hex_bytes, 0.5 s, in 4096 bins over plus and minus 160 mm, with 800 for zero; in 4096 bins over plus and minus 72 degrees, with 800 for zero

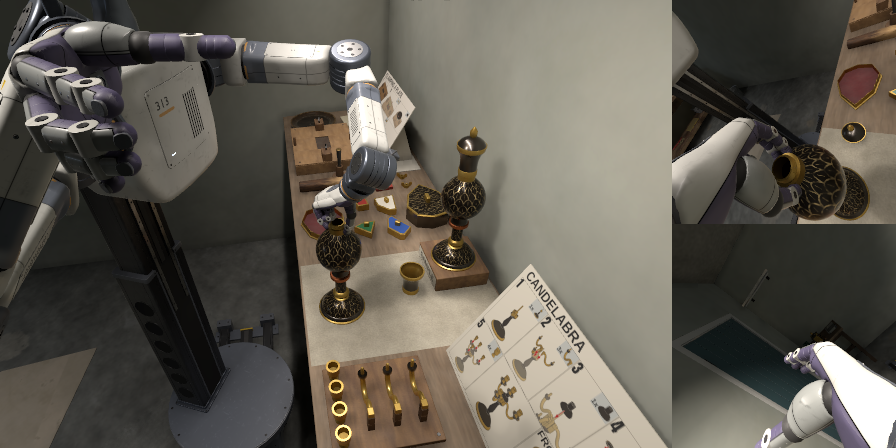R -105 82 259, 96 -2 -29, -29 0 -96, 96, tips 15 -12 123, 21 106 124, 4 106 125, -13 107 122, -28 104 102. L -25 604 763, 0 100 0, 80 0 -61, 35, tips 15 -22 124, 24 -73 125, 7 -72 125, -10 -43 56, -22 -42 51. Base. Camera 884, -3 62 79, 100 5 0

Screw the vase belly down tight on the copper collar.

8008008008008008000008008008008008008008008008008008008008008008007FD7FB8027FF7FB95ECA5800800800800800800800800800800800800800800800800800800
